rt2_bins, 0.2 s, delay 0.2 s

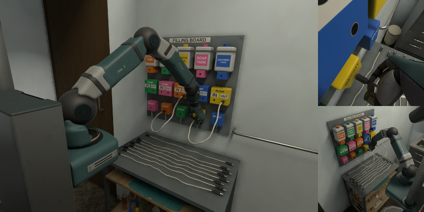R 688 -156 219, 40 51 -76, 0 -83 -55, 0, tips 15 37 105, 19 54 108, 6 44 63. Base. Camera -251 -489 591, 82 51 -28, 53 -85 3

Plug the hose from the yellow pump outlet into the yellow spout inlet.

0 131 128 128 128 128 128 255 128 128 128 128 128 128 128 128 128 128 128 128
